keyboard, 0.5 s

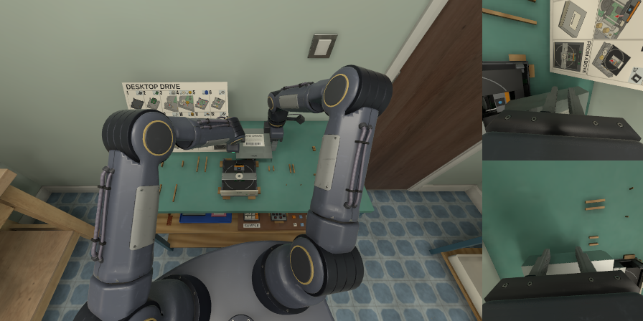R 136 647 550, 2 100 0, -1 0 -100, 50. L -30 638 553, -1 85 53, 2 -53 85, 20. Base. Head -15 54. Camera 723, 0 82 58, 100 0 0

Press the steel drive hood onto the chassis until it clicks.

R> a47 r6 s89 L> a48 r6 s90 x1
